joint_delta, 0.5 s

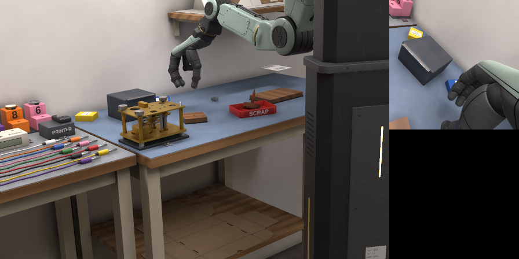R joints -23 15 88 12 -69 -20, 600 289 104, -1 0 -100, 74 67 -1, 39, tips 19 27 148, 30 85 150, 8 84 150, -13 48 80. Torso joints 809. Base. Camera -1268 537 510, 95 -14 -29, -15 -99 -4

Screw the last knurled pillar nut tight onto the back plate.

R641639236645539208501t500500500i500501501m500500500r500500500 B500500500
